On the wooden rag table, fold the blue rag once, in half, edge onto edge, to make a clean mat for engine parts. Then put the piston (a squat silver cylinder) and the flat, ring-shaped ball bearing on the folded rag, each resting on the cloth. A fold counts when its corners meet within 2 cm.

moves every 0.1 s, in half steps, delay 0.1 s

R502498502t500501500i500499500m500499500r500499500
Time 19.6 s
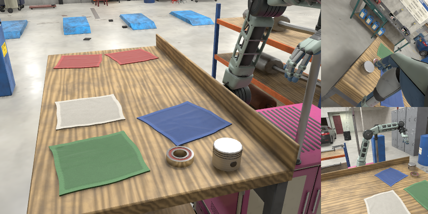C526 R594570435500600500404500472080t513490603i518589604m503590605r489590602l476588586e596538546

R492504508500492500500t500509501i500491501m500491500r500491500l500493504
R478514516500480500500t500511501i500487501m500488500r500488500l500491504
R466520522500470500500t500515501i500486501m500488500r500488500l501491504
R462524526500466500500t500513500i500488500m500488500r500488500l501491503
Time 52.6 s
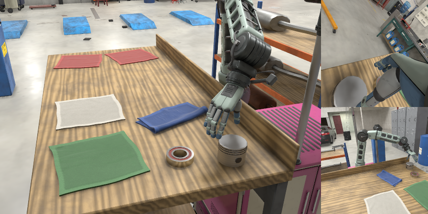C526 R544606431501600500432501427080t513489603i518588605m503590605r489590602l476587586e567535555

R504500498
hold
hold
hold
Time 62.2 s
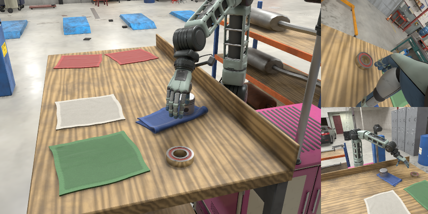C526 R515607462500600501470501405080t513490603i518589604m504589606r490590602l477585587e575532572

R493520406498476500500
R494538420498476500500
R496546440498480500500
R496538464500486500500
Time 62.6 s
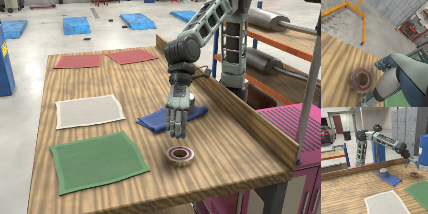C526 R514612441500600500488500401080t513490603i518589604m504589606r490590602l477585587e567536553

R498524480500492500500
hold
hold
hold
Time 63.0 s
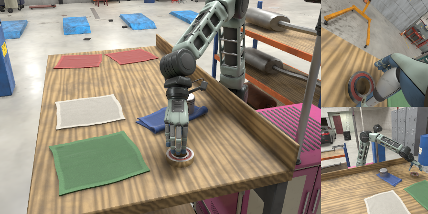C526 R513618436500600500495500400080t513490603i518589604m504589606r490590602l477585587e563538547

hold
R502498500
R502502500
R504514500e504502492
R504528500
R504536500
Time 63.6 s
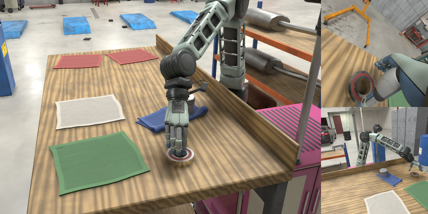C526 R513620435500600500495500400080t513490603i518589604m504589606r490590602l477585587e563539545

R502534500
R502532500
R500528500
R500514502
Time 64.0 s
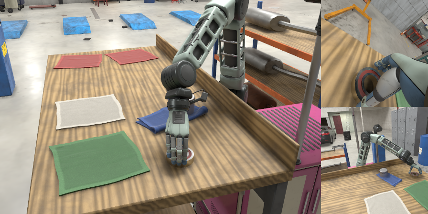C526 R513628435500600500495500400080t513490603i518589604m504589606r490590602l477585587e562540543

hold
hold
R502498500
Rt500504501i500493501m500496500r500496500l499496502
Ri500492501r500495500l499495503
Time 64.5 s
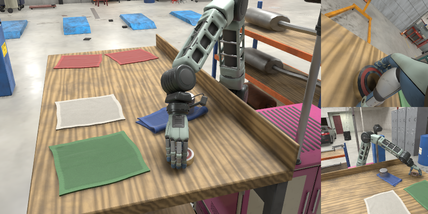C526 R513630435500600500495500400080t513490603i518589604m504589606r490590602l477585587e561540543

Rt500505501i500493501m500496500l500495503
R502498502t500502501i500495500m500496500r500496500l500495502
Ri500499500m500496500r500496500
Rm500496500r500496500l500495501
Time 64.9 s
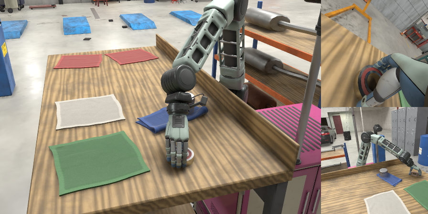C526 R513630435500600500495500400077t513493604i518581605m504584605r490584602l477577591e561540543

Rm500500499r500496500l500495500
Rt500520503i499489501m500496500r500494500l500503499
Rt501540500i499479500m500491500
Rt502554494i499471499m500485500r500494500
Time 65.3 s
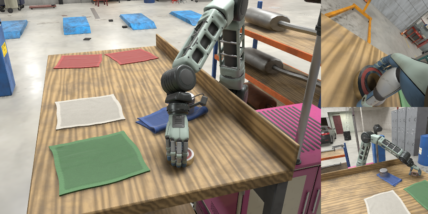C526 R513630435500600500495500400074t513495605i518581605m503583605r490580602l477575592e561540543

R502494500r500493500
R502480502i499470498m500484499r501492500
R500460506t501548493i499469498m501483499r501491500
R498436514
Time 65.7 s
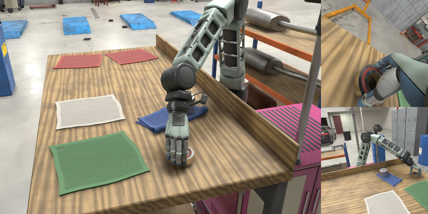C526 R513626436500600500495500400071t514498605i518581605m503583605r489580602l477577591e562539544

R496416522
R492412538500498502500
R488420558
R484450576
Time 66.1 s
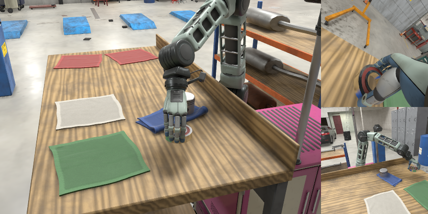C526 R511611442500600500496500400071t514498605i518581605m503583605r489580602l477577591e565537551

R479476592
R477492598
R477496602500498500500
R477498602t499548493
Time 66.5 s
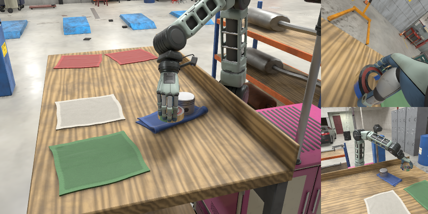C526 R506606465500600500496500400071t514498605i518581605m503583605r489580602l477577591e570533568

R477498598
R479502594
R479510588
R486528566
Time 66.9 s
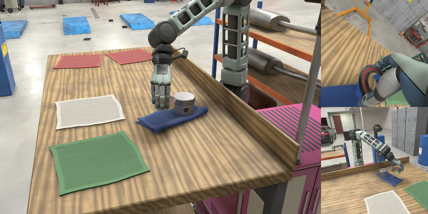C526 R501607483500600500496500400071t512498605i518581605m504583605r489580602l477577591e574532575

R492546542
R496556524
R500558512500498500500
R500548506r502490501
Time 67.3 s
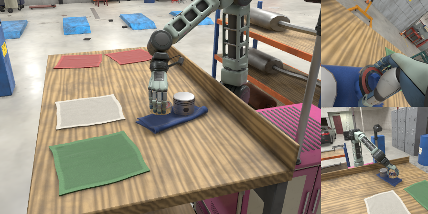C526 R499620492500600500497500400071t512498605i518581605m504583605r489580602l477577591e573532576

R500534504
R500524502
R502518502t501547493r502491500
R502508500
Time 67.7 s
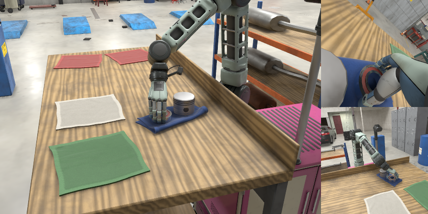C526 R499627492500600500497500400071t512498605i518581605m504583605r489580602l477577591e572532574

R502500500
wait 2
R502500500t500525501i499484501m500491501r501496500
Rt500499500i500499500m500499500r500500501
Rt500499500i500502500m500501500r500501500l500501499
Rt500498500i500503500m500503500r500503500l500503499
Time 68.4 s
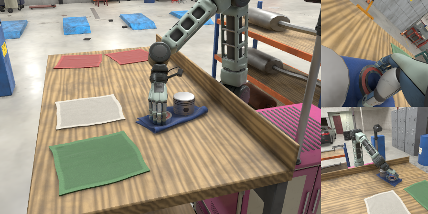C526 R499628492500600500497500400075t512495605i519581605m504584605r489581602l477577591e571532574

Rt500499500i500504500m500504500r500504500l500504498
Rt501497499i500507499m500505500r500508500l500507497
Rt501497499i499505499l499509495
Rt501497499
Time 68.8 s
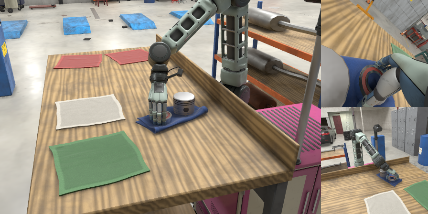C526 R499628492500600500497500400080t512492604i519588604m504588605r489587603l477581589e571532574

hold
Rr500501500
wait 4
R502488502
R502470502
R502452502
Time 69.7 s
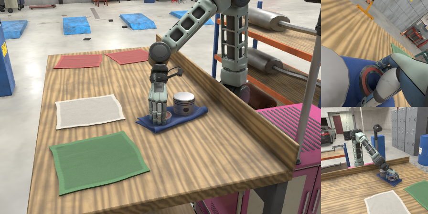C526 R499627492500600500497500400080t513490603i518589604m504589605r489590602l477585587e572532574

R502436506
R502424516
R502412528
R504412546
